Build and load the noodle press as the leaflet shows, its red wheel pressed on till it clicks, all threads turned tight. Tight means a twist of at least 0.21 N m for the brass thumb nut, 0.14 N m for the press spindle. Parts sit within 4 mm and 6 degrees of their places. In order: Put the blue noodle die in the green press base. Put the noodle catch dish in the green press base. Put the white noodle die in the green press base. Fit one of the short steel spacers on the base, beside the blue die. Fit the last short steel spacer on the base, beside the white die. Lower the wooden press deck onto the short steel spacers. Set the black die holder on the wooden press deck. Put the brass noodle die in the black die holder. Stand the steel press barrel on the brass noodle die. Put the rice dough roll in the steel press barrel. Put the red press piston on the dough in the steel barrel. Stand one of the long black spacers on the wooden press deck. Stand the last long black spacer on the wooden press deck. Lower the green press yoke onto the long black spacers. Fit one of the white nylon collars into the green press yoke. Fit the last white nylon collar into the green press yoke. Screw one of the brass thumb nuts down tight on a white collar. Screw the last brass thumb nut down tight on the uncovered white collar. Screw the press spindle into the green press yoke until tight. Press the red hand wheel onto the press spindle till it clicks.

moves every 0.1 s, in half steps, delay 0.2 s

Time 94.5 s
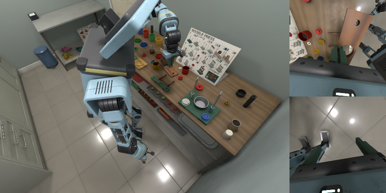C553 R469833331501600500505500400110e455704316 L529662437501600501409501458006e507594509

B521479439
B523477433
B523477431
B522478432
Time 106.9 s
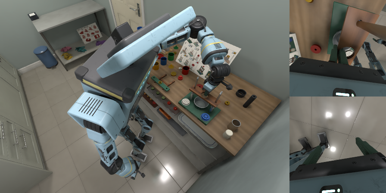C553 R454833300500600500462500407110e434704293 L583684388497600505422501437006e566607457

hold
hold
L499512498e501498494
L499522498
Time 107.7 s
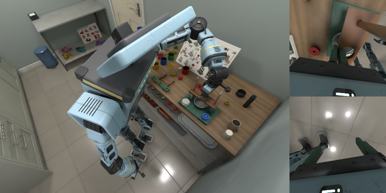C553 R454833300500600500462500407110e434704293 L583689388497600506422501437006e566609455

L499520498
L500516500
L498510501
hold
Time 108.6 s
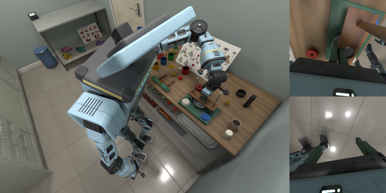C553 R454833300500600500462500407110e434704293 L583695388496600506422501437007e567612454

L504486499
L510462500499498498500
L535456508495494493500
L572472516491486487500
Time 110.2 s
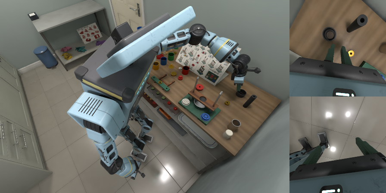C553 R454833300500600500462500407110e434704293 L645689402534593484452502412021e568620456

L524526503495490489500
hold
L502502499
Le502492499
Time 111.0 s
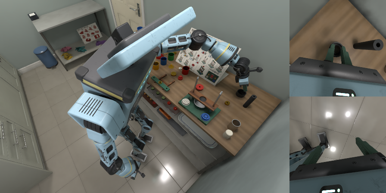C553 R454833300500600500462500408110e434704292 L658695404547587482463500407021e569625452

hold
L500502500
hold
hold
hold
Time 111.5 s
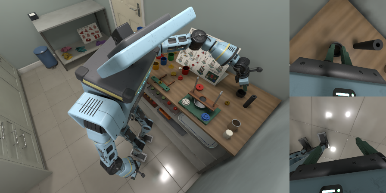C553 R454833300500600500462500408110e434704292 L658695404547587482463501407021e569625452

L500500500500500500540
L500500500500500500540
L500500500500500500540
L500500500500500500536
hold
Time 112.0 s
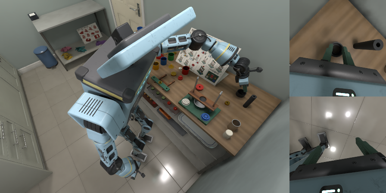C553 R454833300500600500462500408110e434704292 L658695404547587482463500407038e569625452

hold
hold
hold
L500510500
L498528501
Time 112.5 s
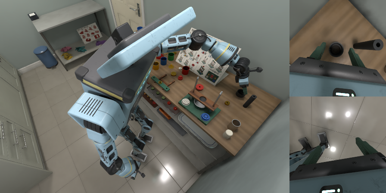C553 R454833300500600500462500408110e434704292 L658695404547587482463500407074e569625452

L498542501499500498500
L500544500
L500538500
L499534498
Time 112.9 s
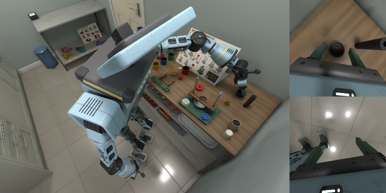C553 R454833300500600500462500408110e434704292 L658700404547586481463500407074e569628452

L500524500
hold
hold
hold
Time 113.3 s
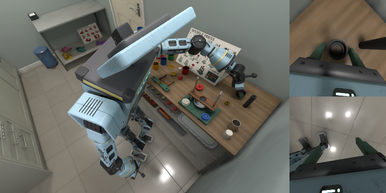C553 R454833300500600500462500408110e434704292 L658708404547586481463500407074e569633450

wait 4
L500498500
hold
hold
hold
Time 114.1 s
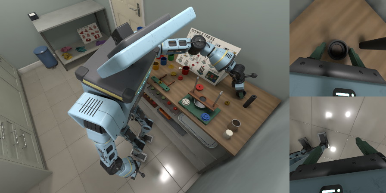C553 R454833300500600500462500408110e434704292 L658707404547586481463500407074e569633450

L500500500500498500497
hold
hold
L500500500500500500497
hold
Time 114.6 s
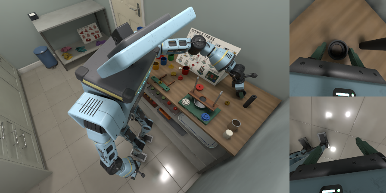C553 R454833300500600500462500408110e434704292 L658707404547586482464500407071e569632450

L500500500500500500497
hold
L500500500500500500497
hold
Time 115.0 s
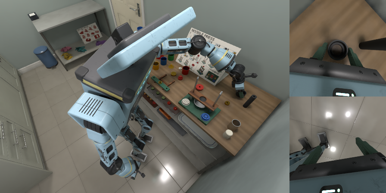C553 R454833300500600500462500408110e434704292 L658707404547586482464500407065e569632450

L500500500500500500497
hold
L500500500500500500497
hold
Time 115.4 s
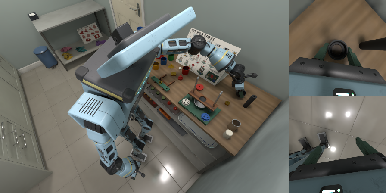C553 R454833300500600500462500408110e434704292 L658707404547586482464500407057e569632450

L500500500500500500497
hold
L500500500500500500497
L500486500500500500497
L499458498
L490432490500502500497
L472424478500506500500
L453428464500510500500
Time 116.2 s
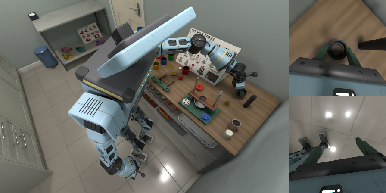C553 R454833300500600500462500408110e434704292 L658703404548586482464500407057e569630451

L437436451500512500500
L427442444501514502500e489448520
L423444441501514502500
L426444442500514500500
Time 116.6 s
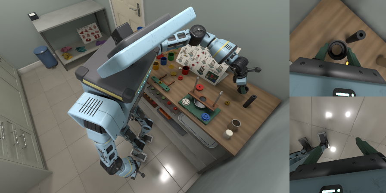C553 R454833300501600500462500408110e434704292 L648688397547586479458500409057e567619458

L428448445500514500500
L439452450498512501500
L452464463499508503500
L472480478501504502500
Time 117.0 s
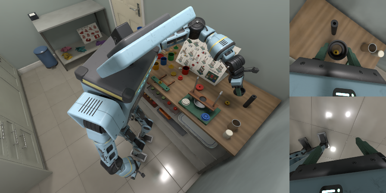C553 R454833300501600500462500407110e434704293 L632675384544586474448501415057e565610461

L489492491500502500500
hold
hold
hold
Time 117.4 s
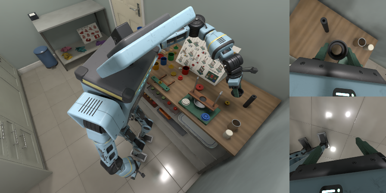C553 R454833300500600500462500407110e434704293 L624670379543586473445501417057e565607460

B499501504
B496503516
B492506533
B488509548
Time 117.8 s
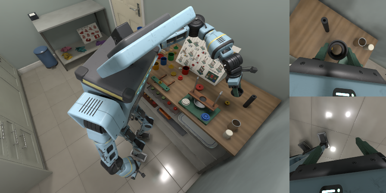C553 R455833300500600500463500407110e434704293 L624670381543586473446501416057e564607461

B485510558
B484511564
B484511566
B485511561
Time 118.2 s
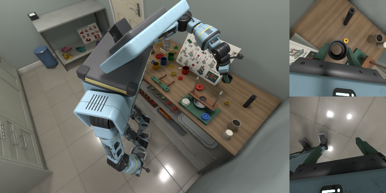C553 R463833307500600500478500403110e443704296 L619670413546586480459501409057e549607480

B487509552
B490507539
B495504523
hold
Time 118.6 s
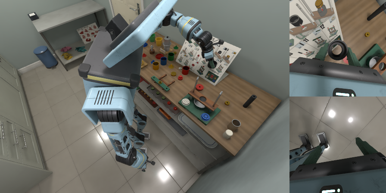C553 R471833316500600500495500400110e454704302 L606670448549586488476500403057e524607502

hold
hold
hold
hold
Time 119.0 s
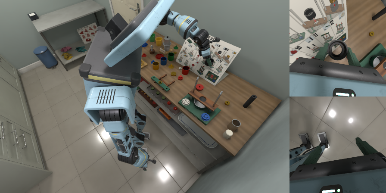C553 R473833317500600500498500400110e457704303 L604670452550586489478501402057e519607507

hold
hold
L495502462500526500500
L488504423500554500500
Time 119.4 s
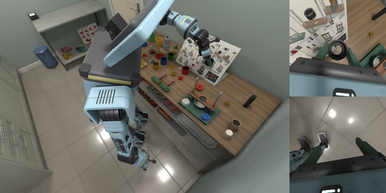C553 R473833317500600500498500400110e457704303 L604670452550586489478501402057e519607506

L483504398500570500500
L477504387500580500500
L472504383500584500500
L469506385500586500500
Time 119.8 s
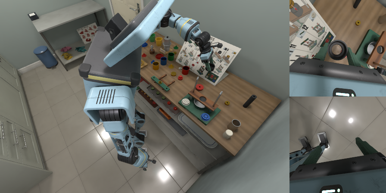C553 R473833317500600500498500400110e457704303 L601671435541586471440501420057e522609503

L463506387500586500500
L457506389499586498500e537528431
L452504392499588498500
L447508398500588500500
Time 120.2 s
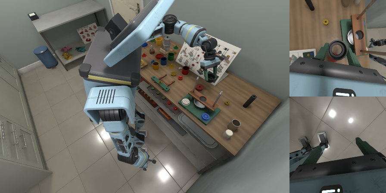C553 R473833317500600500498500400110e457704303 L593672409515587453404501472057e530617492

L445516407500588500500
L449526419500588500500
L464534447499574498500
L481538476499552498500
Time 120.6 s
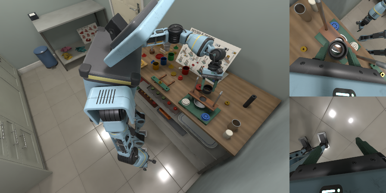C553 R473833317500600500498500400110e457704303 L581675388482587454407501538057e537623472

L494524495500526500500
L497508499500508500500
hold
hold
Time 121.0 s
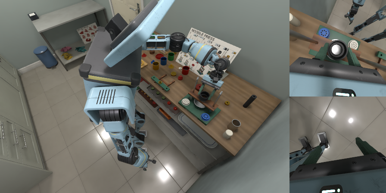C553 R473833317500600500498500400110e457704303 L578681382468587462425501566057e539629456

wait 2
L502500499
L503500498502500499500
L502500499
hold
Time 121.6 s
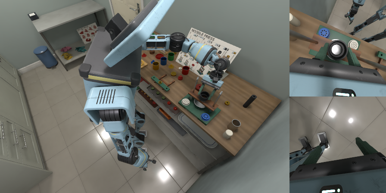C553 R473833317500600500498500400110e457704303 L578681382468587462425501566057e539629456

hold
L501508504498500501500
L502516506
L501518504
